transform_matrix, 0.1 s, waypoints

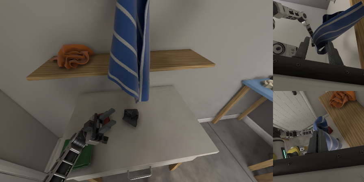R 419 -85 1466, 15 73 -66, 95 -28 -10, 2. L 356 50 1028, 6 -79 61, 100 8 1, 44. Base. Head -9 41. Camera 123 -13 1355, 74 -11 -66, -15 -99 0
right matrix: 0.258 0.954 0.151 0.419 0.618 -0.283 0.734 -0.085 0.743 -0.096 -0.662 1.466; gripper: 0.002
left matrix: 0.052 0.997 0.056 0.356 -0.612 0.076 -0.787 0.050 -0.789 0.007 0.614 1.028; gripper: 0.044
base: 0.000 0.000 0.000
head: -0.152 0.720

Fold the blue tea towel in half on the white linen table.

right matrix: 0.262 0.953 0.152 0.419 0.616 -0.286 0.734 -0.086 0.743 -0.099 -0.662 1.466; gripper: 0.000
left matrix: 0.051 0.997 0.059 0.356 -0.612 0.078 -0.787 0.050 -0.789 0.005 0.614 1.028
base: 0.000 0.000 -0.001
head: -0.154 0.719
